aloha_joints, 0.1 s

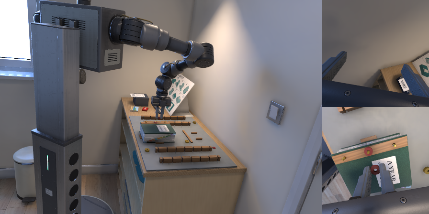R joints 78 47 -120 121 -59 -26 -59, 354 -311 131, 0 0 -100, 62 -79 0, 18. L joints 26 -3 19 131 -31 -95 22, 584 342 435, 85 20 -49, 24 -97 2, 110. Torso joints 917. Base. Camera -857 -837 652, 87 37 -33, 43 -89 12
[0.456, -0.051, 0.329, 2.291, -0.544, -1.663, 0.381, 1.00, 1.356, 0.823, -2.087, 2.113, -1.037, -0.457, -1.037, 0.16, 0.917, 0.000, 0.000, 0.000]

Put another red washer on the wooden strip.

[0.454, -0.051, 0.330, 2.291, -0.544, -1.662, 0.381, 1.00, 1.340, 0.668, -2.082, 2.181, -1.107, -0.511, -0.849, 0.00, 0.917, 0.000, 0.000, 0.000]
